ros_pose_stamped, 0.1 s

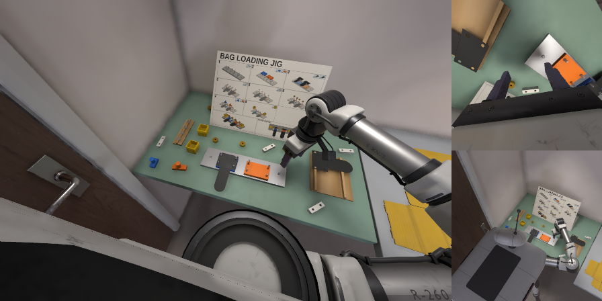R 610 -114 897, 1 2 -100, -77 64 1, 71. Base. Camera 241 20 1375, 57 16 -81, 27 -96 0
pose: {position: {x: 0.6103, y: -0.1136, z: 0.8970}, orientation: {x: -0.425, y: 0.905, z: 0.008, w: 0.008}}
gripper: {position: 0.0710}
base: {forward: 0.0000, left: 0.0000, turn_left: 0.000}

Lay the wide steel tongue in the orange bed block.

pose: {position: {x: 0.6331, y: -0.1715, z: 0.8970}, orientation: {x: -0.532, y: 0.846, z: 0.004, w: 0.006}}
base: {forward: 0.0000, left: -0.0003, turn_left: 0.000}
